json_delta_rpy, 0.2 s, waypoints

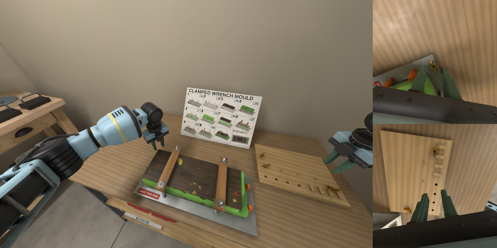R 403 -532 175, -1 0 -100, -100 -4 1, 27. L 571 143 84, 1 0 -100, 62 -79 0, 32. Base. Head 0 40. Camera 154 0 582, 77 0 -64, 0 -100 0

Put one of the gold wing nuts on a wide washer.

{"right": {"position": {"x": -9.3, "y": -45.7, "z": -38.9}, "rotation": {"roll": -0.5, "pitch": 0.0, "yaw": -10.0}}, "left": {"position": {"x": 0.0, "y": 0.2, "z": -0.2}}, "base": {"forward": 0.0, "left": -0.1, "turn_left": 0.0}}
